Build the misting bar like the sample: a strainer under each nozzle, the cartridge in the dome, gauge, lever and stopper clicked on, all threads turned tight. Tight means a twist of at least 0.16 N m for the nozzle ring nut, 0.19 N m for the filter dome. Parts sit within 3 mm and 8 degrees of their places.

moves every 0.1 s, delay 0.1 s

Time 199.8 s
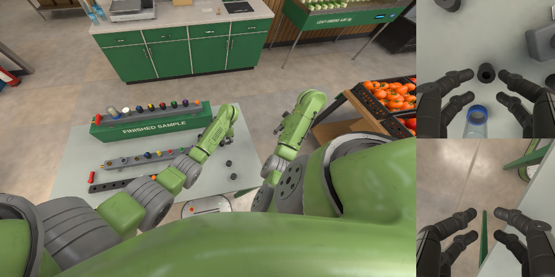C563 R597667344500600500419500441022t518481646i518519647m482519646r482481646e560627280 L519688344500600500402500519032t518524646i518476646m482476646r482524647e477625279 E490562

hold
L498507499
L498515499
L498518498
L499516498
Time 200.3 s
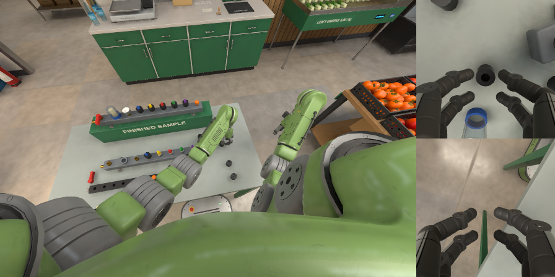C563 R597667344500600500419500441022t518481646i518519647m482519646r482481646e560627280 L519692344500600500402500519032t518524646i518476646m482476646r482524647e477626279 E490562

L499513498
L499509499t500498500i500502500m500502500r500497500
L499506499t500492500i500504500m500505500r500495500
L499504499t500493500i500504500r500495500
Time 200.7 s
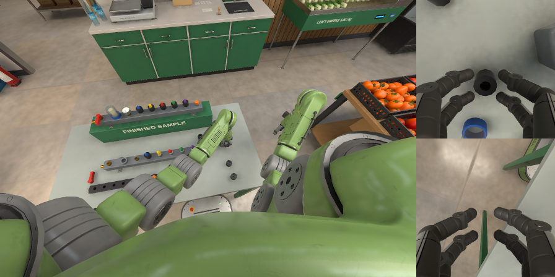C563 R597667344500600500419500441022t518481646i518519647m482519646r482481646e560627280 L518697344500600500402500519031t518523646i518477646m482477646r482523647e477626279 E490562

Lt500496500i500504500m500505500r500495500
Lt500496500i500504500m500505500r500495500
Li500504500
Li500504500m500503500r500497500
